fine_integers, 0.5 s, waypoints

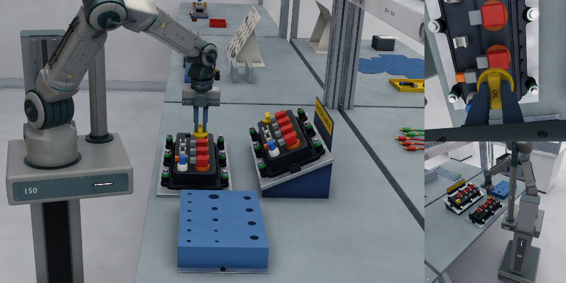R 111 433 172, 0 0 -100, 28 96 0, 13. Base. Camera 1747 -28 780, -89 27 -36, 28 96 3
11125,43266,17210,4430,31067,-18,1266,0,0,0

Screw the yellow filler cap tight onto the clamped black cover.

-1633,44628,17050,4577,31053,-28,0,-1,2,0
